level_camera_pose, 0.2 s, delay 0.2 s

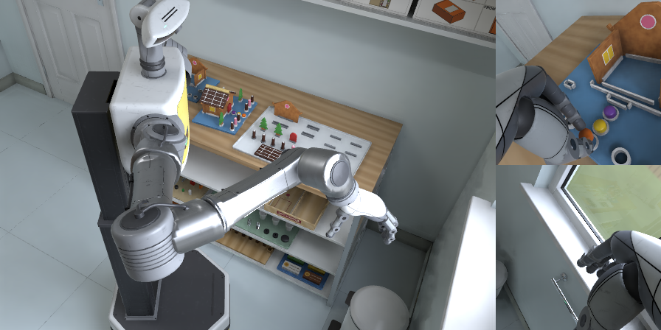R 273 769 605, 0 100 0, 100 0 3, 104, tips 9 -10 133, 25 112 135, 7 113 135, -11 113 131. L -318 1219 1830, 18 98 11, 52 0 -85, 4, tips 16 -36 135, 17 -64 136, 7 -48 71, -11 -45 63. Base. Camera 1265, 3 69 72, 100 -4 0
R568692401500600500600500503104t500500500i500500500m500500500r500500500 L421805708518598511552500415004t500500500i500500500m500500500r500500500 B500500500

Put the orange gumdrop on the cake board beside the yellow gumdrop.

L420808708518598511552500415000t501495499i501506498
